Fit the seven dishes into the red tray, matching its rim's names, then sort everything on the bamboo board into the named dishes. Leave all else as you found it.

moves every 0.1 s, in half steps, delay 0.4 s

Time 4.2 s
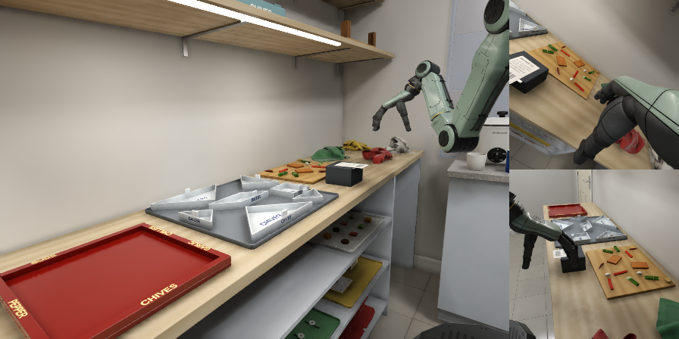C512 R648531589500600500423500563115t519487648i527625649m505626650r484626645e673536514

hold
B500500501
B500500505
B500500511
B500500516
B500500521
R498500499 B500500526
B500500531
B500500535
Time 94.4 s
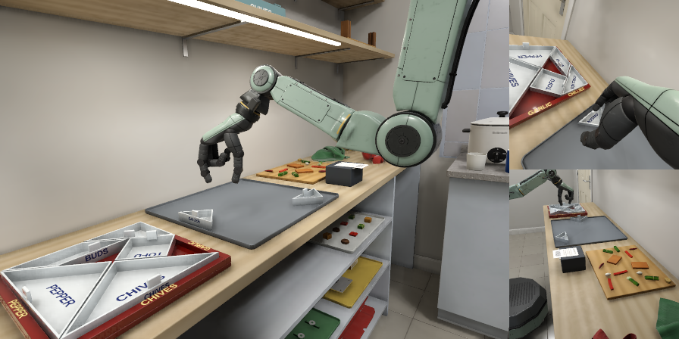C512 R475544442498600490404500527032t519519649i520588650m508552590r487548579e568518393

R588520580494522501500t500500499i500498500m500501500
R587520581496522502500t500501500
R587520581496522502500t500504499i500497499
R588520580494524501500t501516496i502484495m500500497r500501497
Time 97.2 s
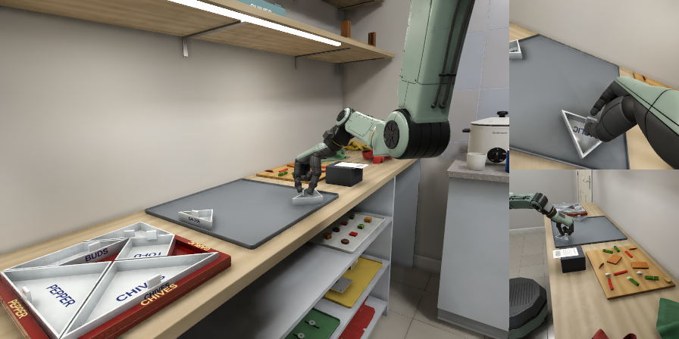C512 R536570497482597481433502574008t519537649i521576650m508553590r487548580e576517403

Rt500499500i500495500
Rt500500499i500498500
Rt501505498i501495498m500500499r500500499
Rt501510497i501493497m500499496r500500497
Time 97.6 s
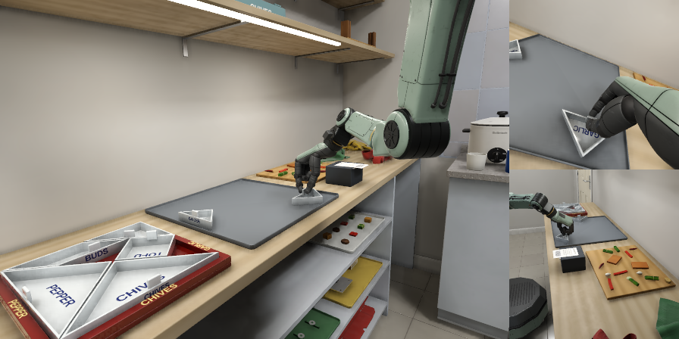C512 R536570497482597481433502574000t519545649i522569650m508553590r487548580e576517403

Rt501511497i501491496r500500496
Rm500500496
Rm500500496r500500497
Rm500500496r500500497
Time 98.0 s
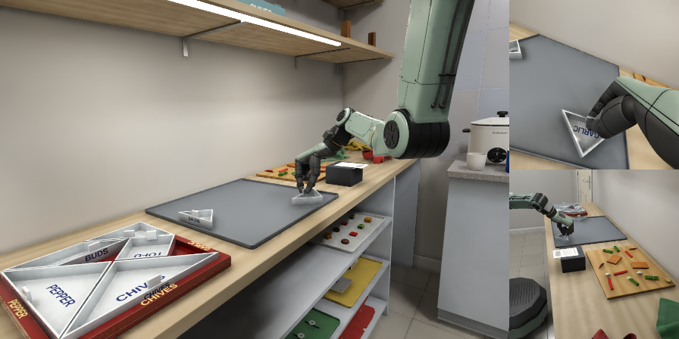C512 R536570497482597481433502574000t519545648i522567650m508553589r487548579e576517403

Rm500500496r500500497
Rm500500496r500501497
Rm500500496r500501497
R500488500
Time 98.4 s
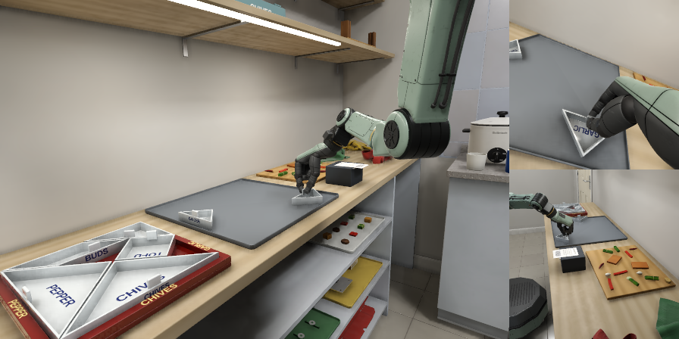C512 R536570497482597481433502574000t519547648i522567650m508552584r487548575e576517403

R500462500m500501497r500501497
R500440500
R500428500
R500428500m500501499r500502499
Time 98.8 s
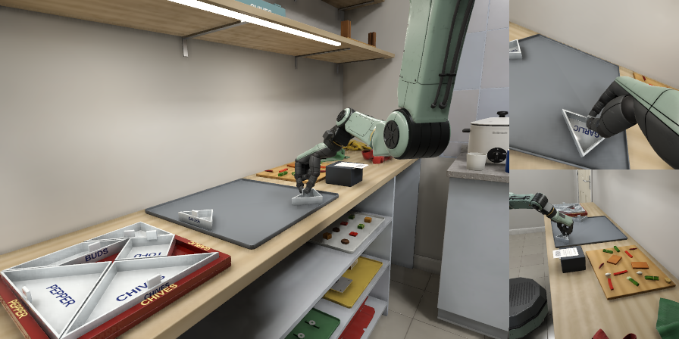C512 R536570497482597481433502574000t519547648i522567650m508552579r487549571e576517403

R500436500
R500454500
R500478500
hold
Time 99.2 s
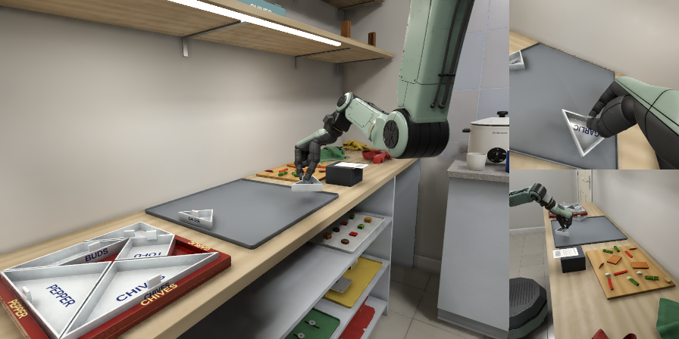C512 R536557497482597482433501574000t519546648i522567650m508554577r487550568e576517403

hold
R498500499
B499500502
R500500500 B496500508
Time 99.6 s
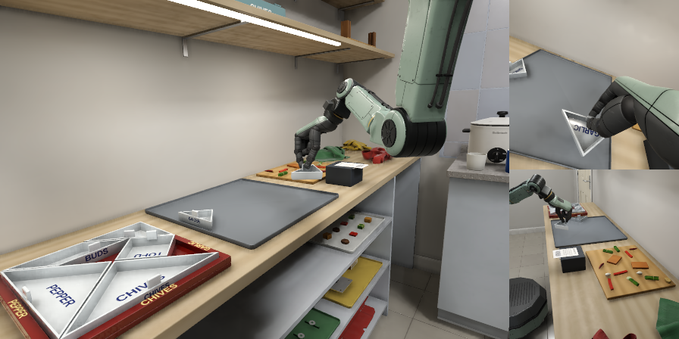C512 R536549497482597482433501574000t519546648i522567650m508554576r487552568e576516405

B493500515
B490500522
R500498497 B487500528
B484500533
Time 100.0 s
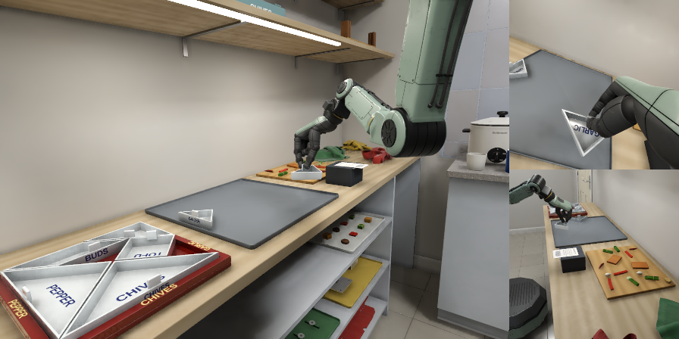C512 R535549497482597481432502574000t519546648i522567650m508554576r487552568e576516405

B482499539
B479499545
B477499548
B475499552
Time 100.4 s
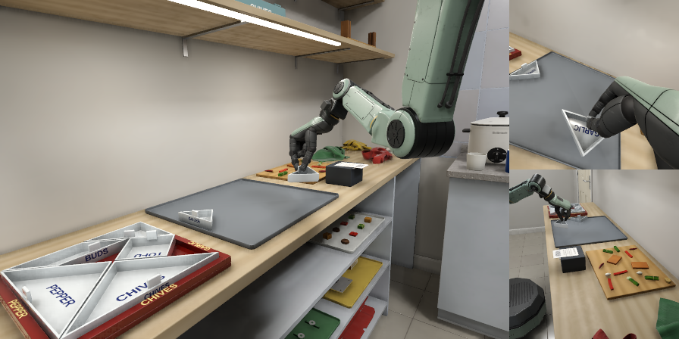C512 R531549489484597480427502568000t519546648i522567650m508554576r487552568e577516402

R500498500 B474499557
B472498561
B470498563
B469498563
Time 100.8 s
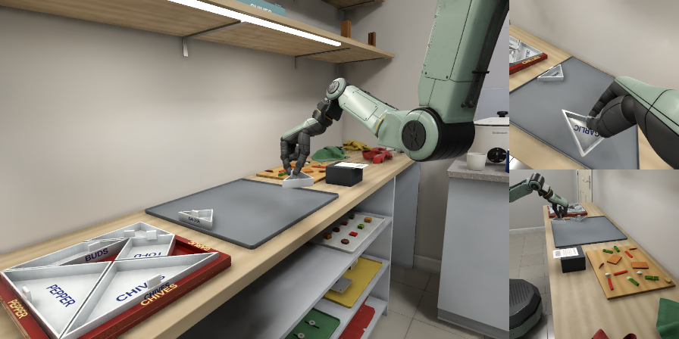C512 R523549474487597478418502557000t519546648i522567650m508554576r487552568e581516394

R501498498t502509497 B469498565
B469498567
B468498567
B468498567
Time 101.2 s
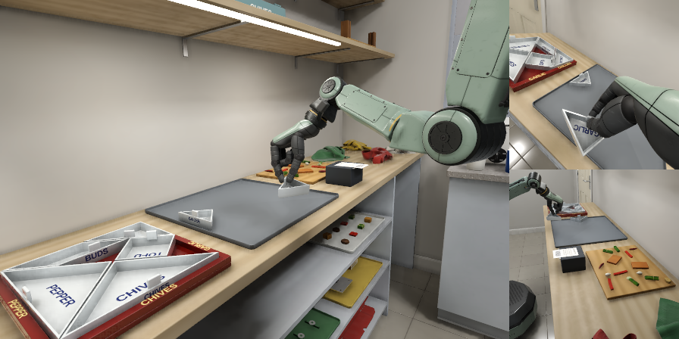C512 R515549452491597476409502541000t519546648i522567650m508554576r487552568e587516385

B469498567
B470498565
B470498562
B471498559
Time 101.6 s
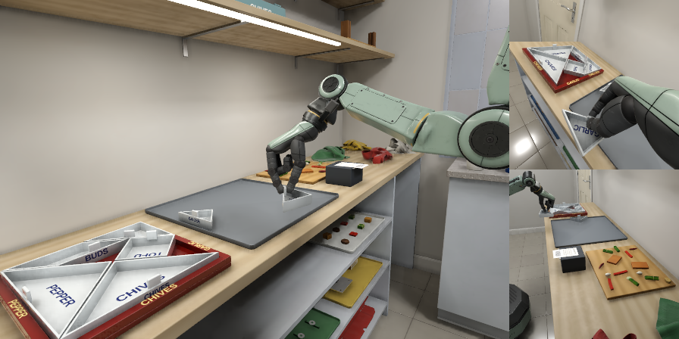C512 R513549426496597475402502521000t519546648i522567650m508554576r487552568e597516376

B473498556
B476498552
B478498547
R499500502 B479499543
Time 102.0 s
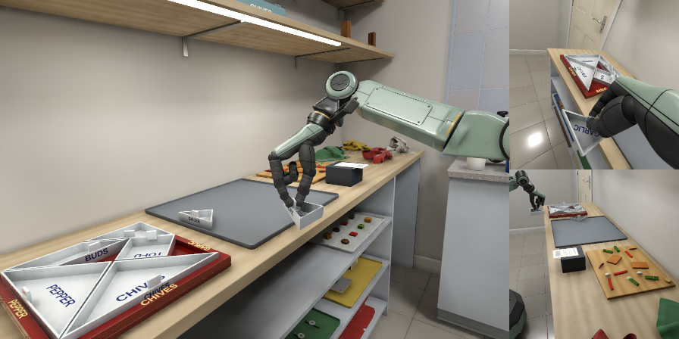C512 R515549402501597474400502501000t519546648i522567650m508554576r487552568e608516369

B481499538
B484499533
B487499528
B490499522
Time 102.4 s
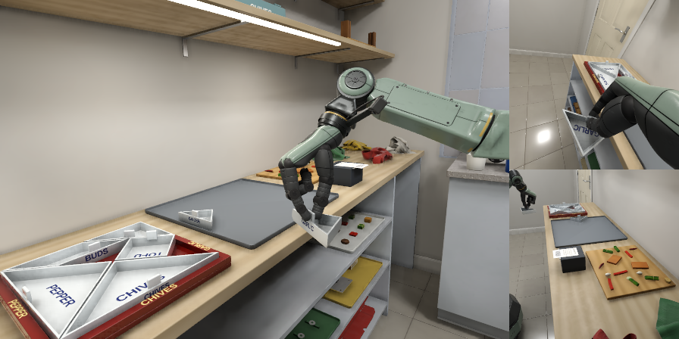C512 R520549383505597475401502485000t519546648i522567650m508554576r487552568e617516365

B493499516
R499500502 B496499509
B500499504
B506499502
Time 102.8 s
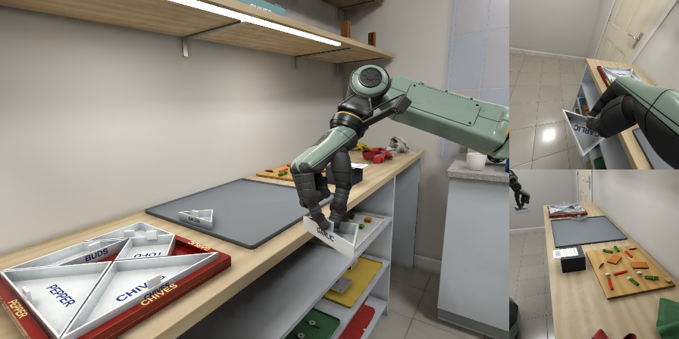C512 R525549372508597475403501476000t519546648i522567650m508554576r487552568e624516364

B513499501
B520499503
B528500505
B535500507
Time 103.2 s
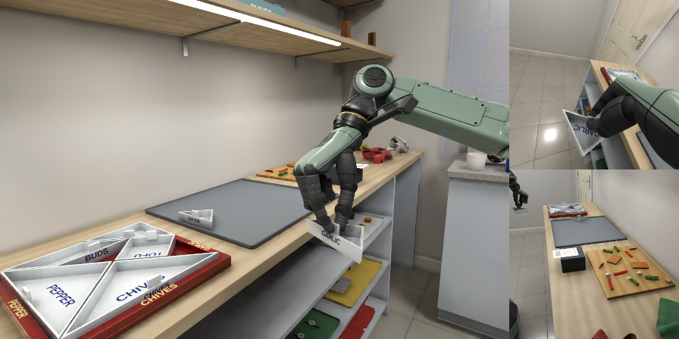C512 R526549370508597476403501474000t519546648i522567650m508554576r487552568e626516364

B542500505
B547500504
B552500505
B556500505
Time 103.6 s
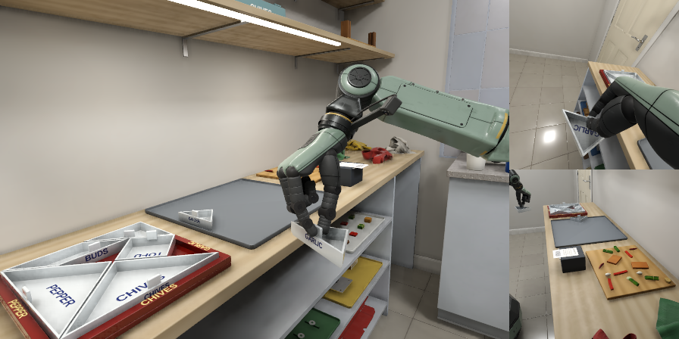C512 R517549367508597475403501474000t519546648i522567650m508554576r487552568e618516361

B559501504
B561501504
R500500500t503509497 B562501503
B561501502
